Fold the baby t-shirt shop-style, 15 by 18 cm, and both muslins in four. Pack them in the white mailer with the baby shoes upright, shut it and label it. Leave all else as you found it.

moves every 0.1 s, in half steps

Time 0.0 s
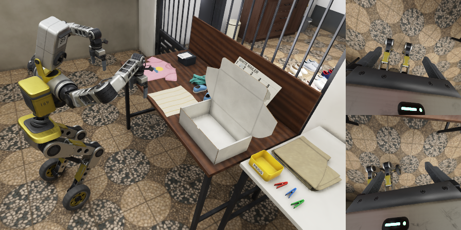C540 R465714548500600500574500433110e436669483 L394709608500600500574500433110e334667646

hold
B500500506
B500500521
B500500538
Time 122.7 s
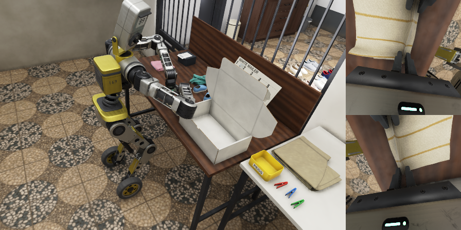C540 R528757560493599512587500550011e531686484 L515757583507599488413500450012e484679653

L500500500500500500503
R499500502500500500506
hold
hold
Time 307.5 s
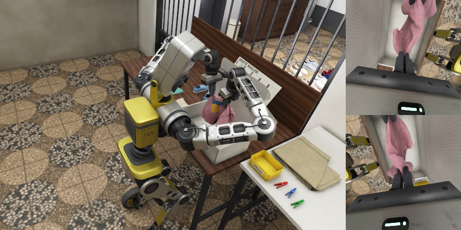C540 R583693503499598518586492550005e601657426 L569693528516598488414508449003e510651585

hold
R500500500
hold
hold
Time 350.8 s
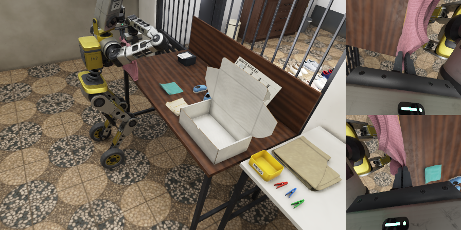C540 R446698652502599513586491550002e492650590 L421698694513599496414509449007e383647762

R500538500e498542499 L500540500e499544502
R500534500e497540497 L500532500e497542500
R500524500e498530499 L500522500e499528502
Le499512502
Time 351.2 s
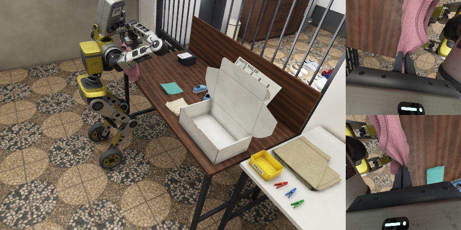C540 R446704652502599513586491550002e491658590 L421704694513599496414509449007e383656761

hold
hold
hold
hold
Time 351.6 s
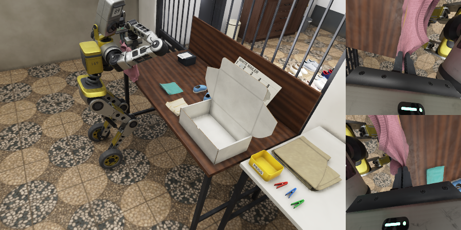C540 R446704652502599513586491550002e491658590 L421704694513599496414509449007e383656761

hold
R519516509499500502500 L518516513499502502500
R538532520498500506500 L537532524496502505500
R549538526498500506500 L547538528498500506500
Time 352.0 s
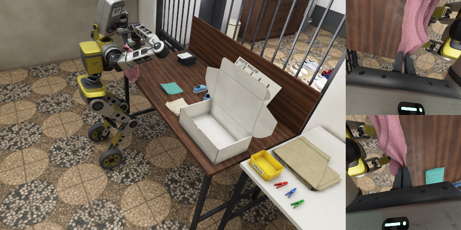C540 R451708655500599512586494551002e493662590 L426708698511599494414506449007e384660763

R546534526497500503500 L546534526498500506500
R544534525497500503500 L544534525
R546534526498500506500 L543536527497500503500e513522506
R546534526498500506500 L543536527498500506500e515518505
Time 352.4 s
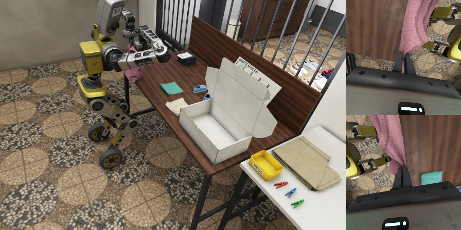C540 R461716660496599510586499551002e497670592 L436716703507599492414502449007e388665765

R544534525497500503500 L543534527498500506500
R543538524497500503500e509522505 L542538525497500503500
R540542521498500506500e508524507 L540542524497500503500
R539544523498500506500e509526508 L539542523499500504500
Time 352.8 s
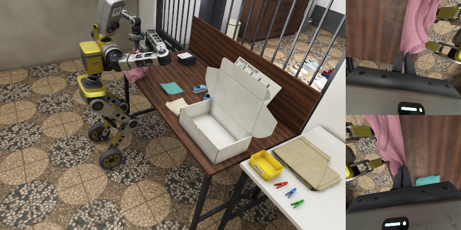C540 R471725666492599508586503551002e499675593 L445725709503599489414497449007e392671766

R539544523497500503500 L539542523498500506500
R540542521497500503500 L539544523
R539542523497500503500 L540544524497500503500
R539542523496500505500 L539542523496500505500
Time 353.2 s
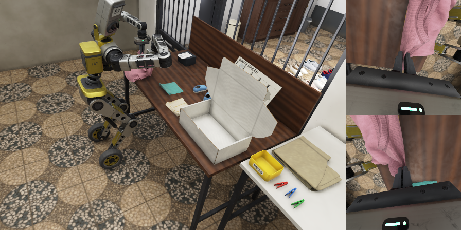C540 R479734671489599505586507551002e501681597 L454734714500599487414493450007e397676767

R539542523498500506500 L539542523498500506500
R540544521499502504500 L539542523499500504500
R540544521497502503500 L539542523499500504500
R539540523496500505500 L540540524497500503500e526516491
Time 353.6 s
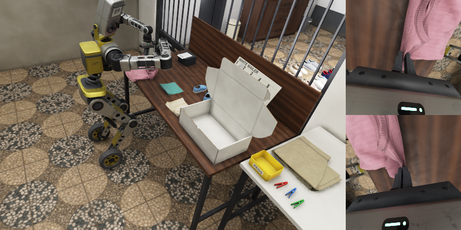C540 R488744676485599503585511551002e502687601 L462744719495599485414489450007e403682766

R540536524496500505500 L540538524497500503500
R541536523499500504500 L539536523498500506500
R539536523499500504500 L539536523498500506500
R539536523496500505500e498516533 L539536523497500503500
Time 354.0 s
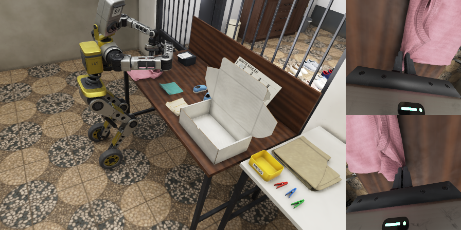C540 R496752681481598501585516551002e502692607 L471752724492598483415484450007e410686763

R535532520496500505500e497512534 L535534520497500503500
R522520511 L522520514
R507508504
L500498500
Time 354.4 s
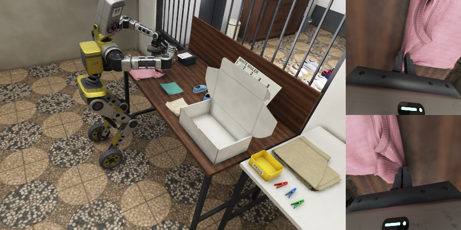C540 R500755683480598500585518550002e501694612 L475755727490598482415483451007e413689761

hold
hold
hold
R504500501500500500515 L502500501500500500510
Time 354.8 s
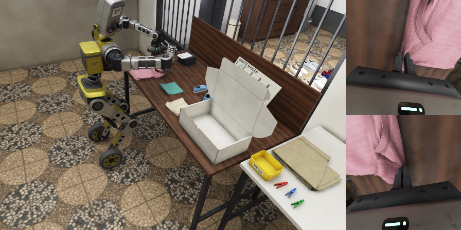C540 R500755683480598500585517550002e501694612 L475755726491598482415483450007e413689761

R506502502500500500532 L505504504500500500527
R506504505 L507506504
R506504505 L509504505
R516502509501500498500 L516500509501500498500
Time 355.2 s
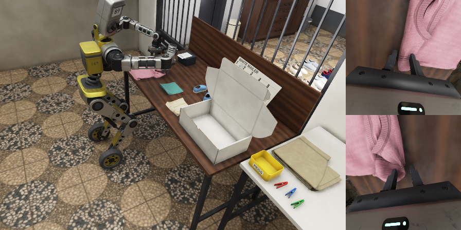C540 R502756684480598500585517550034e501695613 L476756728491598482415483450034e414690761

R525498514504500495504 L524496512503500497504
R529496515502500494500 L528496516504500495500
R529494515502500494500 L528496519502500494500
R529494515502500494500 L528496519502500494500
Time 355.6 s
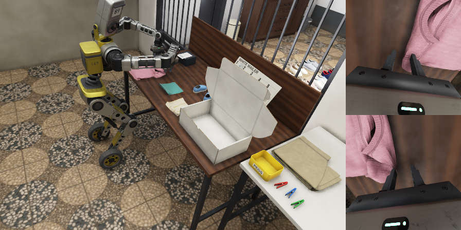C540 R508755688484599502585513551038e501695616 L482755732494599484414487450038e417690759

R527490515504500493517 L525490517504500493517e512490492
R513466506505500491500 L512466508505500491500e493474502
R500438497506500490515 L497438500506500490515e478462510
R491426492508500488500 L489424498508500488500
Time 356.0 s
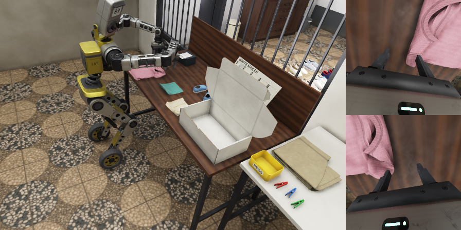C540 R511748689489599506586506551070e501691615 L484748733500599488414494450070e415685759

R488426490506500490506 L485426495506500490506
R475434483e498458469 L473434485504498493500
R459440477501500498506 L460440476501500498506
R453444475 L454442471500500500500
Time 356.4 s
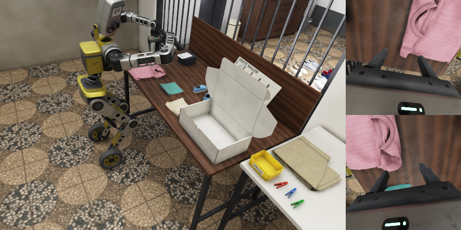C540 R505733685495599509586500551082e500682608 L479733730505599491414500450082e409678762

R451444474500500500506 L454444471500500500506
R451444474 L454444471e473468503
R451444474499500502506 L454444471499500502506e472466502
R453444475 L454444471
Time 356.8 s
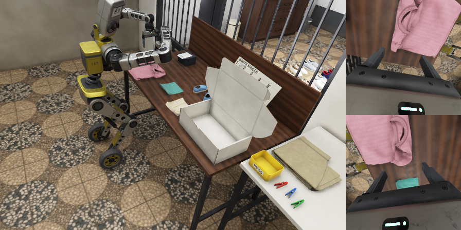C540 R494721679495599509586500551094e499676603 L469721723506599491414501449094e402671763

R453444475499500502506 L454444471499500502506
R453444475500500500500 L454442471
R454448476 L457446473
R471468485 L475468483
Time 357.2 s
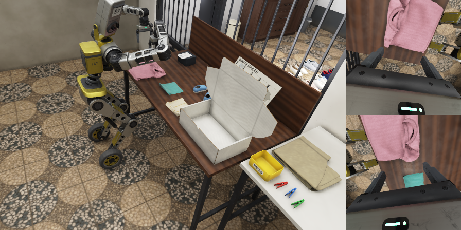C540 R483707673495599509586499551100e498670599 L458707716506599491414500449100e397666763

hold
hold
hold
R480528493500500500490e501504490 L481528491500500500489
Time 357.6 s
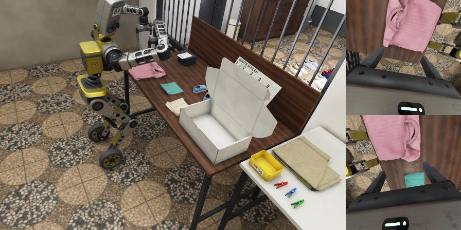C540 R483708673495599509586500551098e497670599 L457708716505599491414500449100e397665763

R459556486500500500479e503512487 L463556484500500500479
R452566482 L456568483
R452566482500500500490 L458566485500500500489e478520516
R452566482 L458566485e481520513
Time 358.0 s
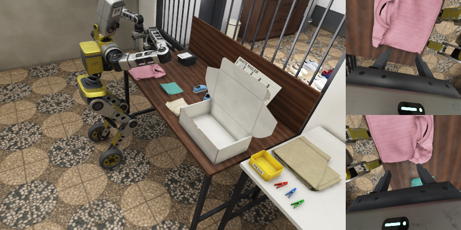C540 R473720670495599509586500551069e499673597 L449720713505599491414500449068e393670766

R452566482499500502489 L456566483500500500490e484522513
R452566482 L456566483e489526509
R452566482500500500490 L458566482500500500489e488522511
R453566483 L458566482
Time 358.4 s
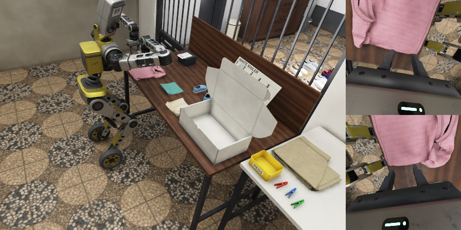C540 R463735666495599509586500551048e500678598 L440735709506599491414500449047e390675768

R453564483502500501489 L456564483499500502490
R452564482 L458564485
R455562482 L462562486
R472548489 L477548490
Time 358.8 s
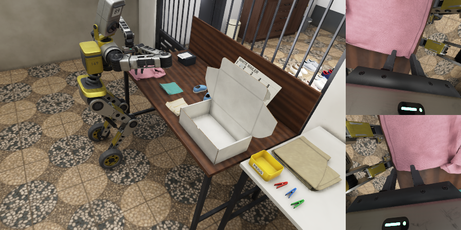C540 R452751661494599509586500551037e501685602 L430751705505599490414499449037e389682770

R491534498 L493534496
R500528500 L500526500
R501526498e500508503 L500524500
R500524500 L498524499
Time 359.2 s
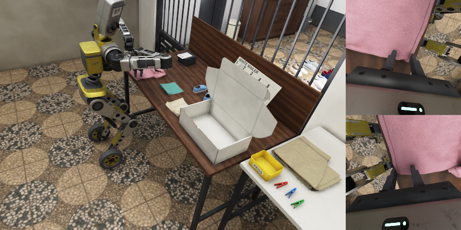C540 R451756661494599509586500551037e502688603 L430756705505599490414499449037e390685770

R500522500 L497524500
R500518500 L500518500
R500512500 L500512500
R500508500 L500510500
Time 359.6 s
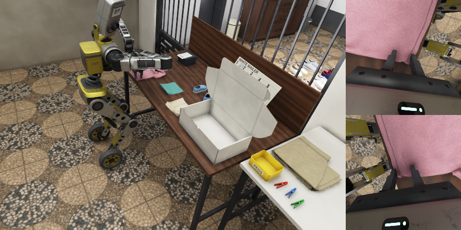C540 R451760661494599510586500551037e502691604 L429760705505599491414500449037e391688770

R500508500 L500508500e504496498
hold
R500508500499500502494 L500508500500500500494
hold
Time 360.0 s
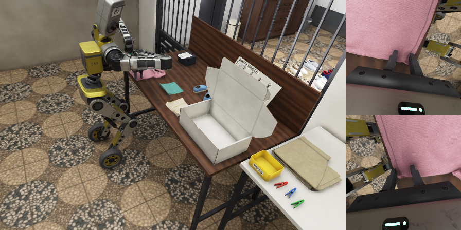C540 R451760662495599510586499551031e502691604 L429760705506599491414500449032e392687770

hold
hold
R498506499499500502495 L500508500500500500494
hold
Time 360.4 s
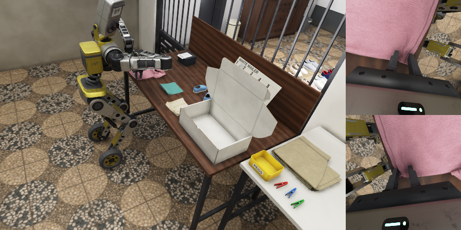C540 R452760662495599510586499551026e502691604 L429760705506599491414501449026e392687770

R498508499499498502494 L500508500499500502495
hold
R498506496499500502495 L499508502500500500494
hold
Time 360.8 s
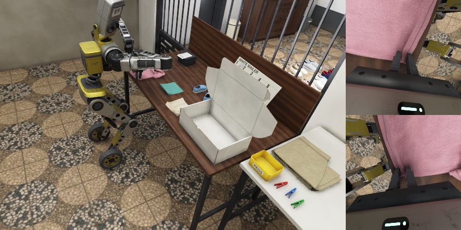C540 R452760662495599510586499551016e502691604 L429760705506599491414501449016e392687770

R498508499499500502494 L499508502499500502494
hold
R498508499497500503496 L499508502500500500497
hold
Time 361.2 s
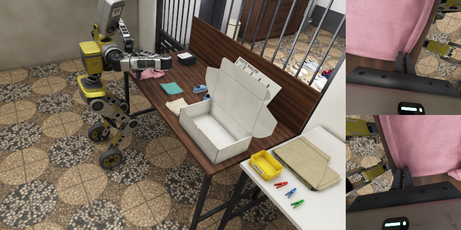C540 R452760662495599510586500551006e502691604 L429760705506599491414501450006e391687770

R498508499499500502500
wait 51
R498504499 L500506500
R502492501 L502494501
R506478502 L503478503500500503495
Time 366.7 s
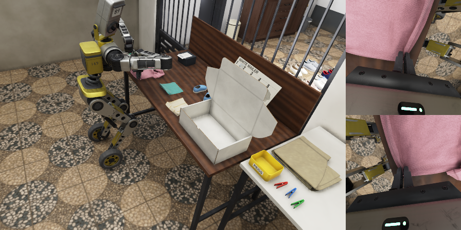C540 R452759662494599509586500551005e502690604 L429759705505599491414500450006e391687770

R509468505 L505466504
R509464505500500500495 L503464503500500500500
R509464505 L503466503
R507468504 L503468503
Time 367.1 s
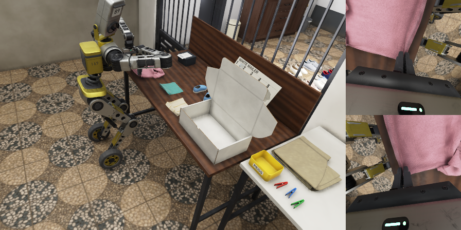C540 R454751663494599509586500551004e501686602 L430751705505599491414500450004e390683770

R506480502 L504480501
hold
L500500500
hold
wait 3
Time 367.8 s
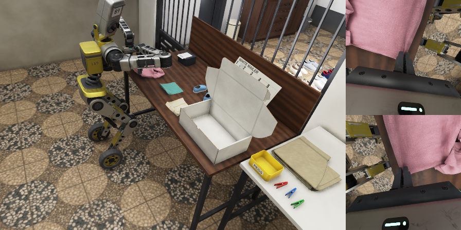C540 R454749663494599509586500551004e501685602 L431749706505599491414500450004e389682770

R516474509501500496500 L516474509501500496500
R534448519504500493500 L532448518504500493500
R540438521504500493500 L537438521504500493500
R540438521504500493500 L539438523505500494500
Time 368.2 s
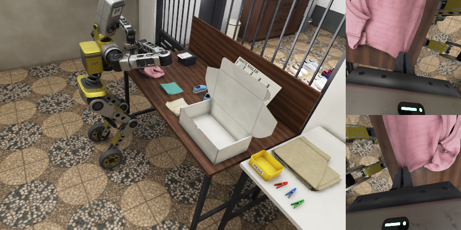C540 R460740666498599511586496551004e500680600 L436740709509599493414504450004e387678770

R541438523505500491500e492464491 L539438523507500492500e497468492
R540438521505500491500 L538440520505500491500e497468492
R540438521505500491500 L538440520505500491500
R540438521505500491500 L539438523505500491500
